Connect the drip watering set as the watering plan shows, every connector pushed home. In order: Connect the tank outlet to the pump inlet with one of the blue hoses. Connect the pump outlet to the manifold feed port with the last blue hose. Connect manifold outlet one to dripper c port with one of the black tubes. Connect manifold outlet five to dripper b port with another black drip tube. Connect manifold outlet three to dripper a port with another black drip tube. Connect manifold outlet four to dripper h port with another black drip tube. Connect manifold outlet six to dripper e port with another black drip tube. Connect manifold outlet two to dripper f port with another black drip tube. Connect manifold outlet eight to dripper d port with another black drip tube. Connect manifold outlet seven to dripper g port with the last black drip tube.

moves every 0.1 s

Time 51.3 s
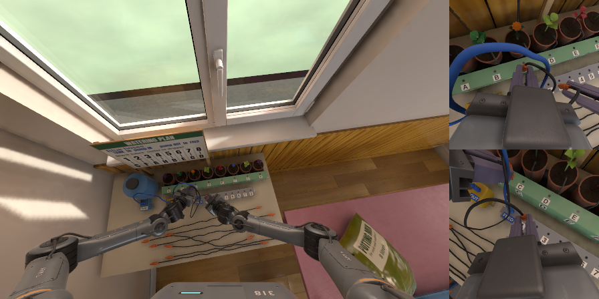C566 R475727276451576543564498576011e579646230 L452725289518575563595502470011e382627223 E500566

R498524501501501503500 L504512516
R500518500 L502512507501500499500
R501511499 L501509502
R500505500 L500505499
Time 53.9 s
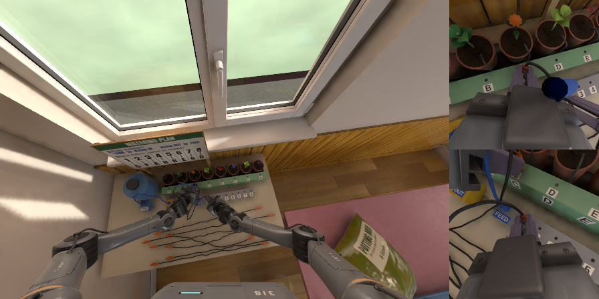C566 R474743276449574544565500576011e571648228 L454736295519573565596500472011e390633225 E500566

R508518493 L498517490
R506512495497500496500 L499512493496500502500
R503506497499500498500 L499506496498500501500
R501502499499500500500 L500503499499499500500
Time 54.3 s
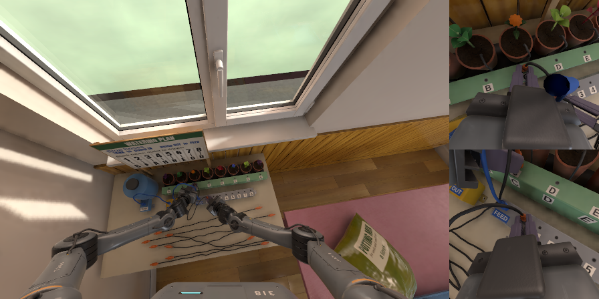C566 R474743277449573545566500576011e571648228 L454736295519573566596500472011e390633225 E500566

R500499500500500500500 L500500500500499500500
R499499500
L500499501
R499498500500500501500
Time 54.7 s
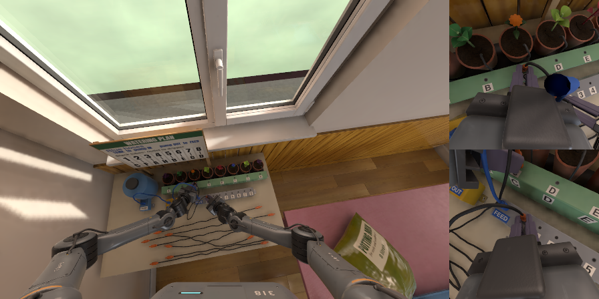C566 R474743277449573545566500576011e570648229 L454736296519573566596500472011e390633225 E500566

hold
hold
R500500500500500500500
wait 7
R500500500500500500510 L500499501501500500510
hold
hold
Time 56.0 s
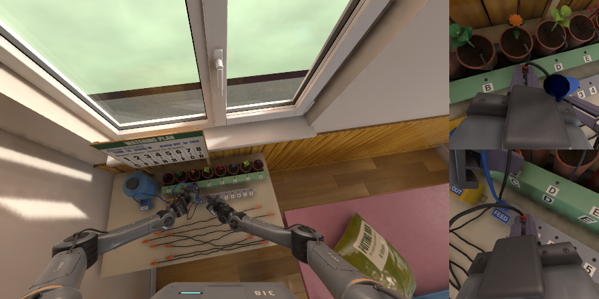C566 R474743277449573545566500575011e570648229 L454736296519573566596500473015e390633225 E500566

L500500500
hold
hold
hold
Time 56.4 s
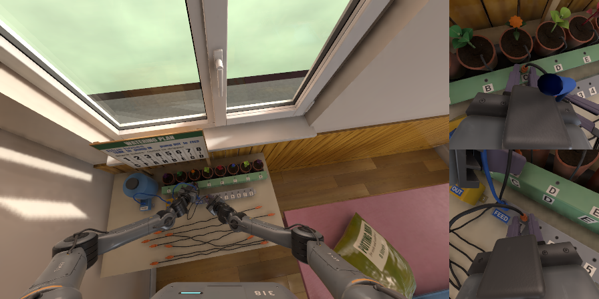C566 R474743277449573545566500575021e570648229 L454736296519573566596500472021e390633225 E500566

R501497499 L499500496
R502493497 L497498491
R505487495 L494496481
R509480493500499499500 L491494471
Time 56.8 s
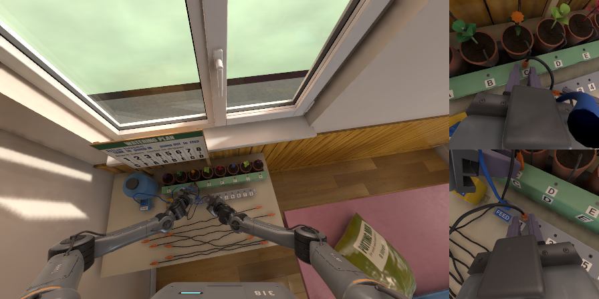C566 R475739276449573545566500575021e574648228 L453734291519573566596500472021e388632223 E500566

R510475491499497497500 L490494462499501500500
R509472491499494494500 L488495456
R507469493498492492500 L487495456498503503500e483487486
R506468494497491490500 L488494458495507505500
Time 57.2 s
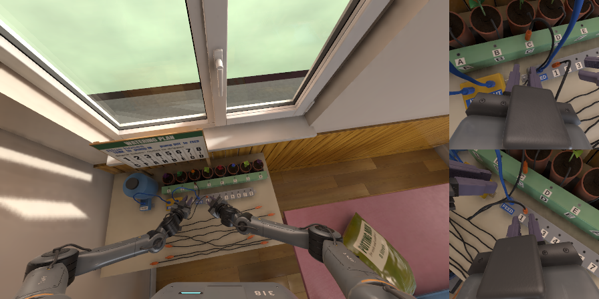C566 R479727272452578539559496581021e585645230 L448732273519575564595501470021e380628215 E500566

R509469495497489488500e514490515 L489492464493510507500
R512473495497489488500 L488494465492512509500
R520481496497489488500 L488496471492512509500
R528488497497489488500 L487498476491512509500
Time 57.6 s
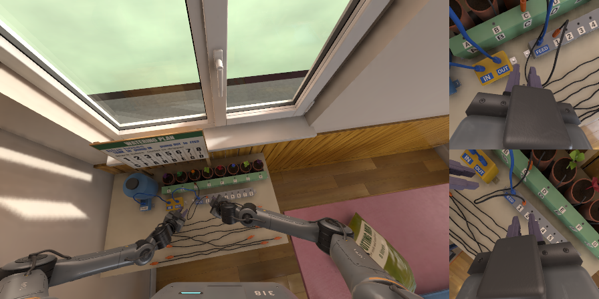C566 R484716270460587530546491588021e591641235 L443729259519583553589508456021e373619214 E500566

R534493498497490488500 L485499481491513509500
R537497497497490488500 L484500485491513509500
R538499497497489488500 L483501485491512510500
R539500497496489488500e508495504 L483501486491512510500
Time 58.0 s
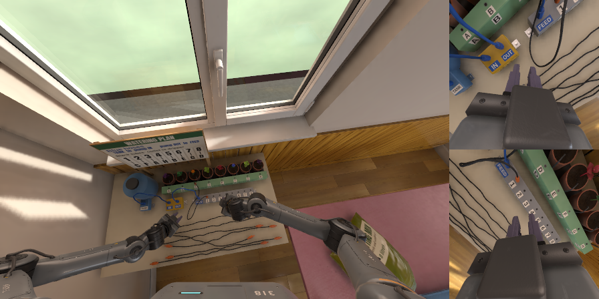C566 R501713268474594520527487596021e597639234 L435729250514592536576513436021e368612215 E500566

R538501497496490488500 L483501485491512509500
R538503496497490488500 L482500486491512509500
R538506493496489487500 L483500484490513509500
R537509493496489487500 L483500485491513509500
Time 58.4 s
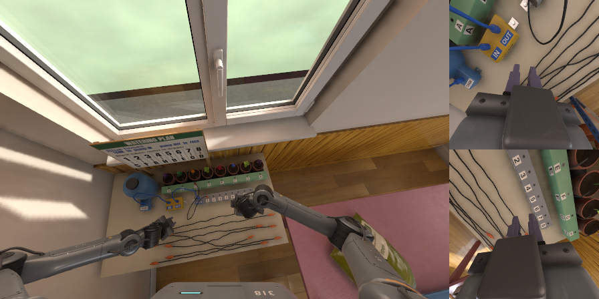C566 R518713266489599512508489599021e599637236 L427729243506598520560513421021e365608217 E500566

R535513493497490488500 L482500486491512509500
R535517492497490488500 L482500485491512510500
R534519492497490488500 L482499485491512510500
R531520493497489488500 L482499486491512509500
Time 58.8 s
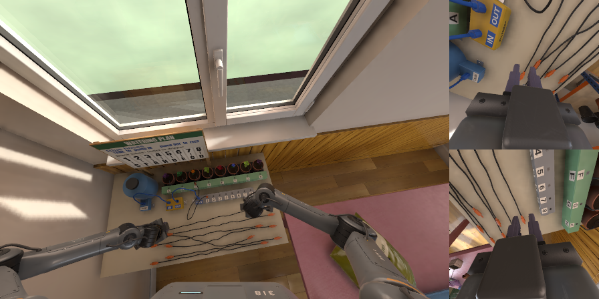C566 R533720263505600507491493599021e601635237 L419729236494600507542509410021e365606219 E500566

R528521494497490488500 L483500486491512510500e503503510
R525521495498492487500 L483501487491511511500
R519521496500494486500 L486505490491509511500
R510521498502497485500 L490512492493506513500
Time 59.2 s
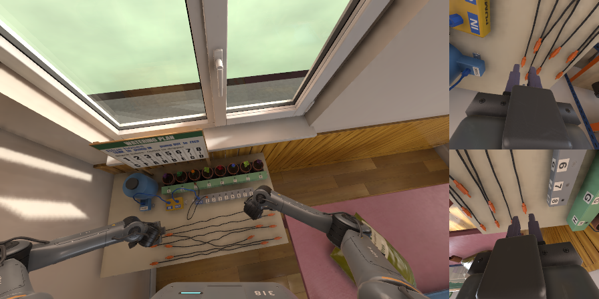C566 R544728261522597506478499598021e597637238 L413729231481598497527502404021e367609223 E500566

R505521500503499485500 L494518496494503516500
R502521500503500485500 L497522498495501517500
R502520500503500486500e466512497 L500522500496500516500
R500519499503500488500e471508497 L500521499497499514500
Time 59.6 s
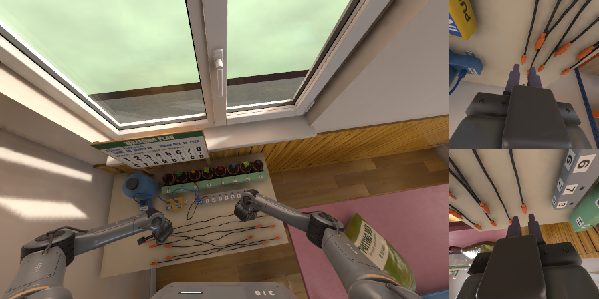C566 R546739261545589511476500597021e582642239 L410738230456589490522500402021e382626228 E500566

R501515499503500491500 L501518499498499510500
R500510500 L501512500499500506500
R499505501501500499500 L500506500
L500502499500500501500
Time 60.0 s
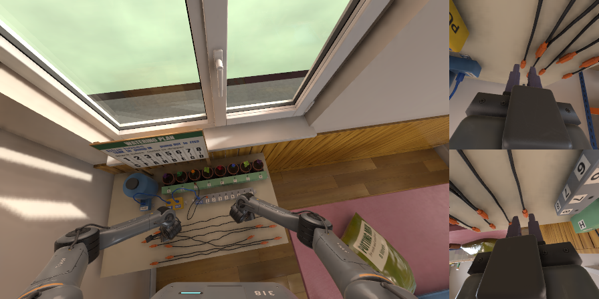C566 R546744260553584513476500597021e576643239 L410744230447584488522500403021e391633229 E500566

R499500500500500500500
hold
hold
R503502501500500498500 L497502499499500502500
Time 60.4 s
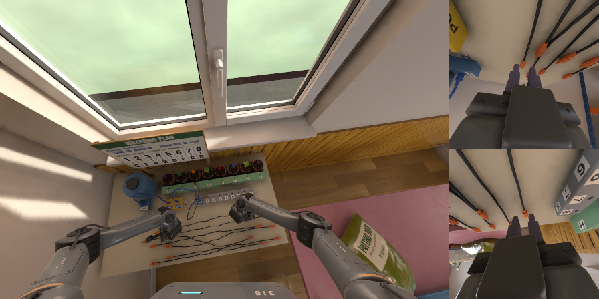C566 R546744261553584513476500597021e576643239 L410744230446584488523500403021e391633229 E500566

R507504502501500495500 L493504498498500505500
R511506503502500492500 L488506498498500508500
R516508504503500488500 L483509497498500512500
R514509503503500488500 L485510497498500512500
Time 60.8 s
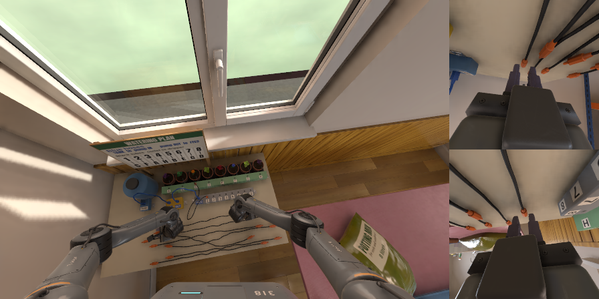C566 R552747262565574516476500597021e570644240 L404747228435575485523500403021e397637229 E500566

R509510502502500491500 L491510498498501509500
R504509502501500494500 L495508499498501506500
R502506501501500496500 L498506500499500504500
R501504500 L499504500
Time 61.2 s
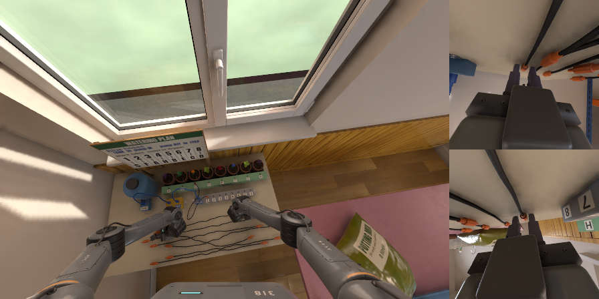C566 R554751263571568517476500597021e561644240 L402751228429568484522500402021e405641229 E500566

hold
hold
R500500500500499500480 L500500501500500500480
R500500500
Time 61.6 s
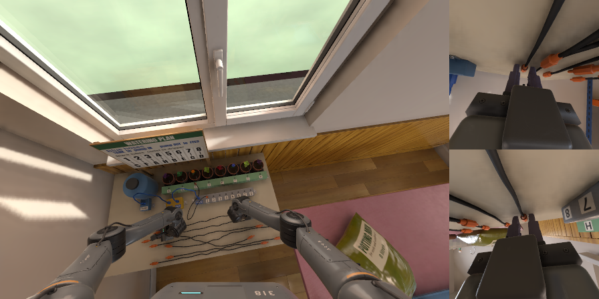C566 R554751263571568518475500597021e561644240 L402751228429568484522500402021e406641229 E500566

hold
hold
hold
hold
hold
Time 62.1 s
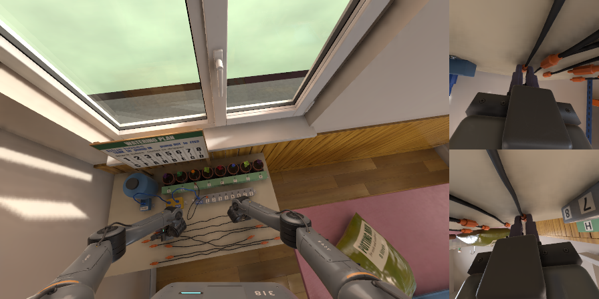C566 R554751263571568518475500597012e561644240 L402751228429568484522500402011e406641229 E500566

hold
R500497499501502502500 L500497499502498499500
R499493499501503504500 L501493500504496498500
R499489499502504507500 L502489500507494496500
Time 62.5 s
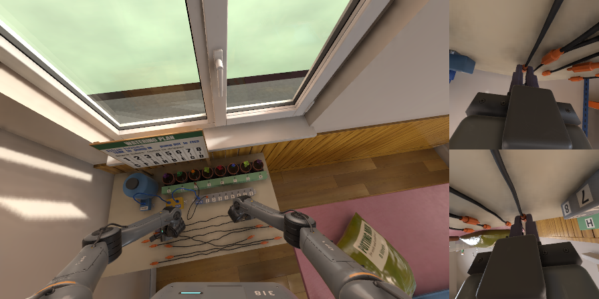C566 R553749262568571516478498598011e564644240 L402749228431571484526504404011e403640229 E500566

R498485500503505510500 L503485501510492495500
R496482501503506512500 L507485504512490494500
R494480503504507512500 L511486507513489493500e477487496
R493479503504507512500 L514487509513489493500
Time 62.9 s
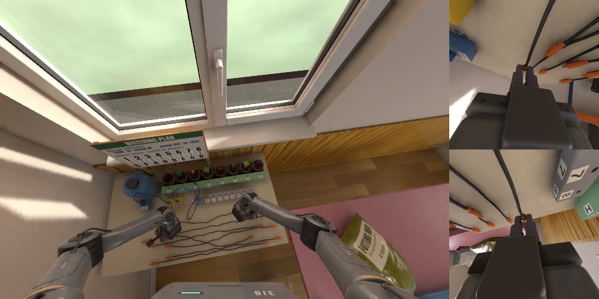C566 R551740263556582515489489599011e579644237 L406742230441580488542518411011e392635225 E500566

R492478503503506513500 L516489510512490493500
R492478503503506513500 L518490510512490493500
R492479504504507512500 L518490511512489493500
R491478504504507512500 L517489512513489493500
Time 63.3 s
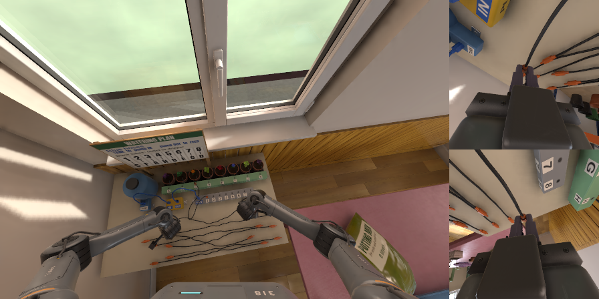C566 R547730265540590515502483599011e590643231 L414737235451587495558528424011e386631223 E500566

R491478504504506512500e518498483 L517489511513490493500
R491478504503506512500 L517489511513490493500
R491478504503507513500 L518489512512489492500
R490478505504507513500e516496484 L517489512512489492500
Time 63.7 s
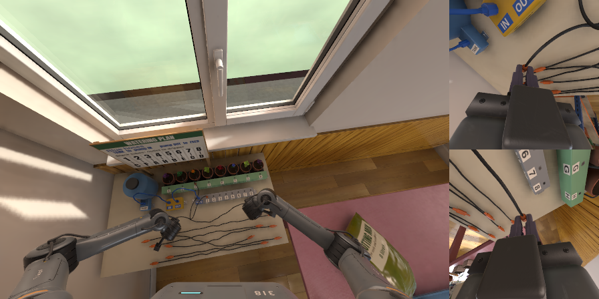C566 R543720267523596517516479597011e597642223 L421732240461592506573534441011e381627222 E500566

R490478506504506512500e514496485 L517490512513490493500
R487479505504506512500e512495492 L517491511513490493500
R485480508504507513500 L517492512513490493500
R483483510503507513500 L517494513513489493500
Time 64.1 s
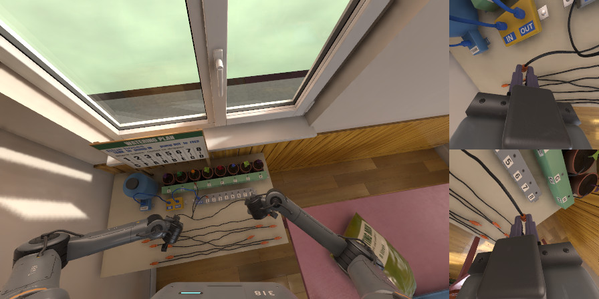C566 R537711270507598521530478593011e602640219 L429729245469593519585536461011e377622226 E500566

R482485510503506513500 L517495512513489493500
R479490510504506513500 L516495512513490493500
R479495511504507512500 L516496512513490492500
R477499513504507513500 L515496512513489492500
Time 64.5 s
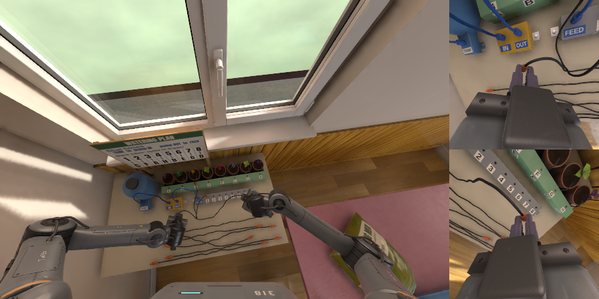C566 R528707274491596526543480588011e607637221 L436727251476591532593531482011e379619236 E500566

R476501513504506513500 L515495511512489493500
R477502513504506513500 L516495511512489493500
R478504512504506513500 L515496513513489493500
R482509510504507513500 L511496517513490494500
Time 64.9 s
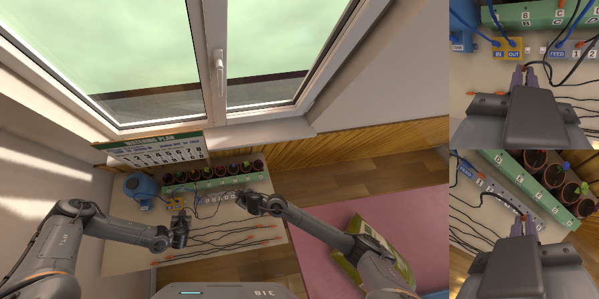C566 R518709280475591533555485582011e608636223 L443725256479586546597522504011e388619249 E500566

R487516508504507513500 L507497522512490494500
R492523505504506513500 L498498531511490494500
R495528503504506513500 L491499540511491494500e501493508
R497530502504507513500 L486500546510492494500e495492504
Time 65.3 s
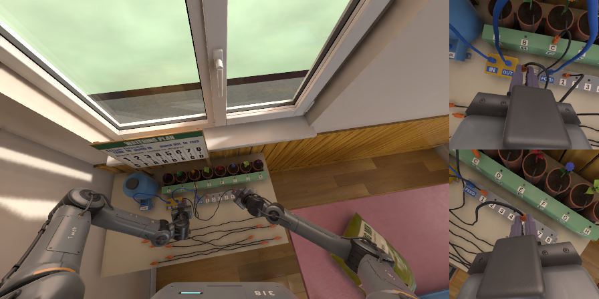C566 R514719282461582542565493575011e608637219 L441724272479579557597511521011e393618256 E500566

R498530501504507512500 L485501548510493494500e492494499
R498529500503505510500 L485502544508493495500e493497496
R498528500502504508500 L486504538507494496500
R499524501501503505500 L491508526505496497500
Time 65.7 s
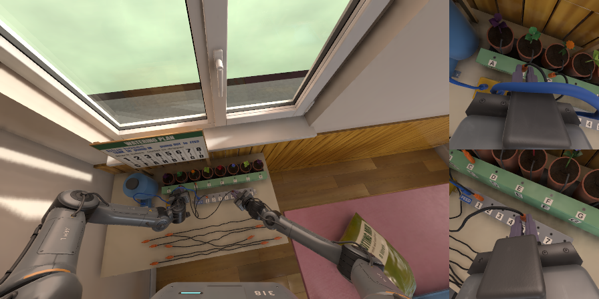C566 R513732283454574548571499570011e603640215 L435725290478574564595501531011e390617255 E500566

R500520499501502503500 L495512514503498499500
R501514499 L498512506
R500509499 L500510501
R500505500 L500505500
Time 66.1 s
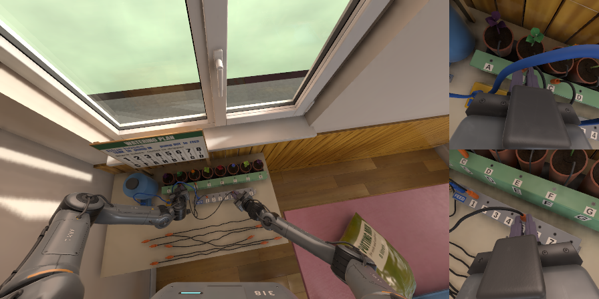C566 R513737283453573549572500569011e599642215 L434730292478572565595500532011e392620253 E500566

hold
hold
hold
R500502500 L500503500
R499505500 L501506500
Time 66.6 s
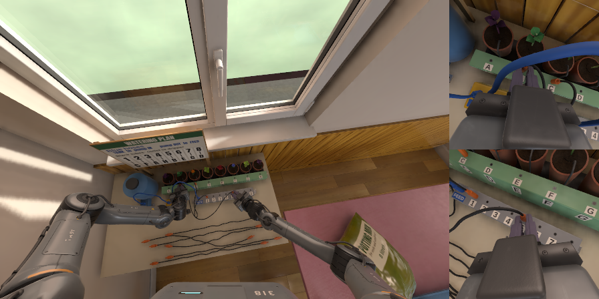C566 R514738283453573549572500569011e599643215 L434731293478573565595500532011e393620253 E500566

R499506500 L501506499
R500506500 L500505500
R501505500 L500504500
R501505499499499499500 L501504499499500499500
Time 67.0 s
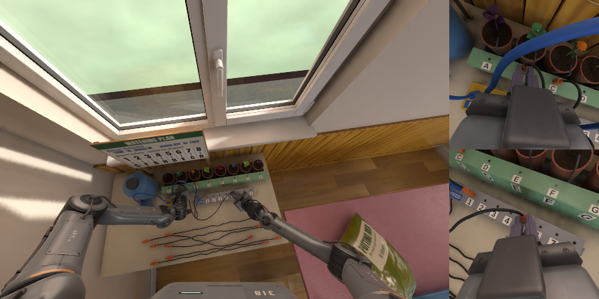C566 R513740283453573549572500569011e597643215 L434733292477572565595500532011e394622252 E500566

R501504499
L501503499
hold
hold
R502507498499500499500 L501506498498501500500
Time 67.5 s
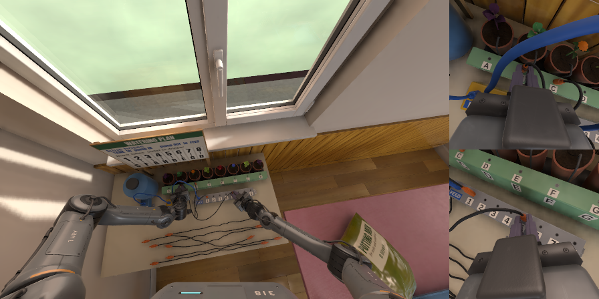C566 R513741283453573549572500570011e597643215 L434733292478573565595500533011e394622252 E500566

R503512496498500498500 L501510497
R504515495497500497500 L501512496498501500500
R505517493496500496500 L501513495497501500500
R505519491 L500515494495502499500
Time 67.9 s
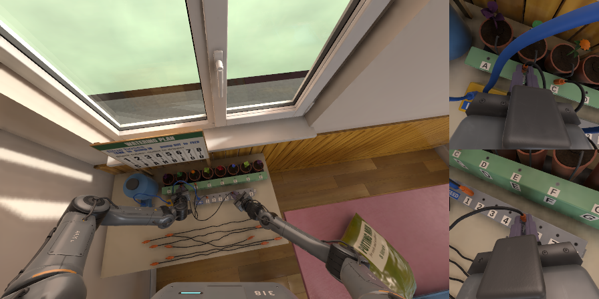C566 R513742283453574549572500570011e596644215 L434735293477572565595501533011e395624252 E500566

R506521490495500495500 L500517493
R506519489
R506517490496499496500 L500515493
R504512493497499497500 L500510495496501499500e499501500
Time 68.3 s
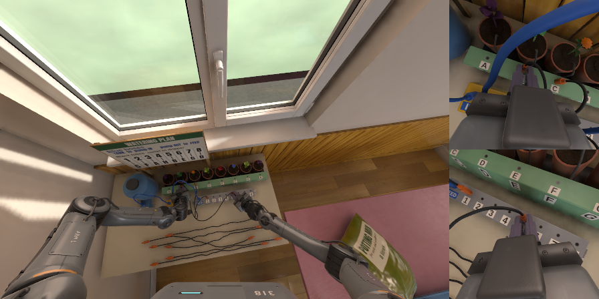C566 R513743283453573549572500570011e596644215 L434736292478573565595500532011e395624251 E500566

R502506496498500498500 L500506496498500499500
R501502498499500499500 L500503498499499500500
R500500500500500500500 L500501499500499500500
R500499500
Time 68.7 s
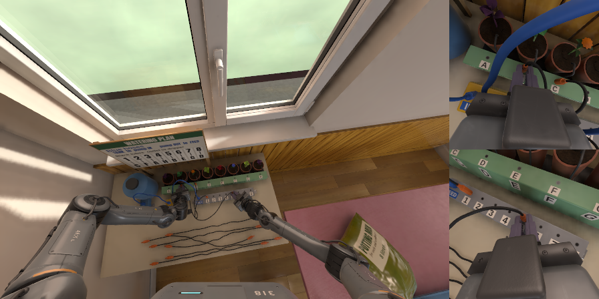C566 R513743283453573549572500570011e596644215 L434735293477572565595500533011e395623252 E500566

Re501498503
hold
hold
L500502498496501499500
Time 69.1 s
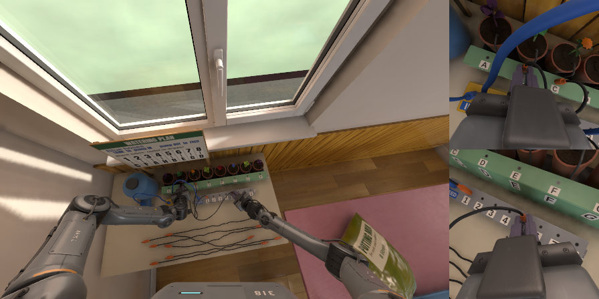C566 R513743283453573549572500570011e596644216 L434735293477572565595500533011e395623252 E500566

L500504496494501499500
L500508495495501499500
L500512493496502500500
L500514493495502500500
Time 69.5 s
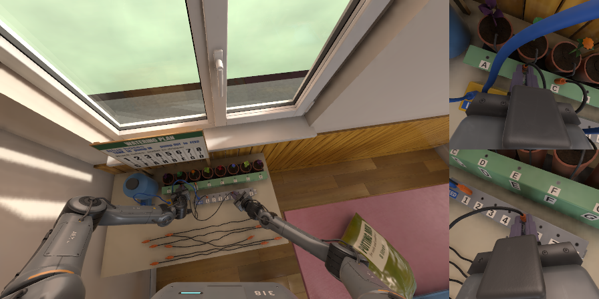C566 R513743283453574549572500570011e596644216 L434736293479575563595500532011e394623251 E500566

L500516492
L500516492
L500515492
L500510495496501499500
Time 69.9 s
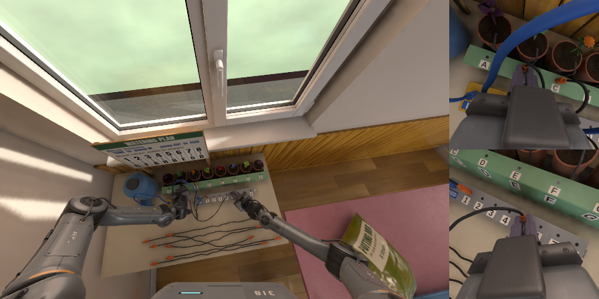C566 R513743283453574549572500570011e596644216 L434736292479575563595501532011e394623251 E500566

L500506497498500499500
L500503498499499500500
L500501500500499500500
L500500500
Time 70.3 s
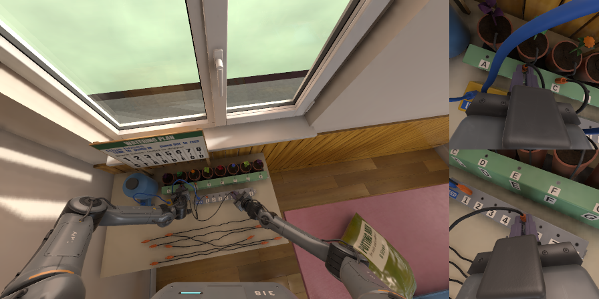C566 R513743283453573549572500570011e596644216 L434736292478575563595500532011e394623251 E500566

hold
hold
R500500500500500500500
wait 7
R500500500500500500510 L500500500500500500510
hold
hold
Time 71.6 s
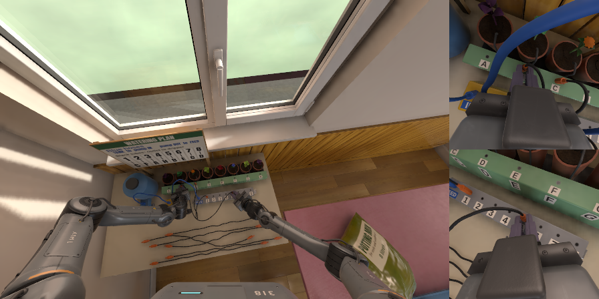C566 R513743283453574549572500570011e596644216 L434736292478575563595500532011e394623251 E500566

hold
hold
hold
R501500499 L500500499
